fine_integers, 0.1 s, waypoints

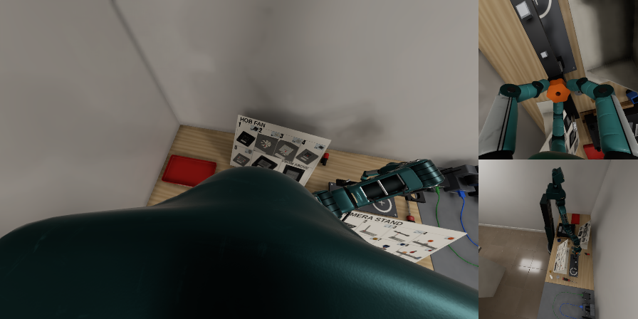R 347 -492 1062, 0 0 -100, -62 79 0, 33, tips 0 -25 151, 21 12 151, -22 13 151. Base. Camera 88 10 1691, 40 7 -91, 17 -99 0
34679,-49173,106237,-10279,29643,-42,3320,0,-2486,15136,2127,1228,15129,-2190,1264,15137,0,0,0

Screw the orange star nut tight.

34732,-49153,106228,-10509,29599,-20,2034,0,-2498,15135,2137,1234,15136,-2199,1220,15144,35,1,13
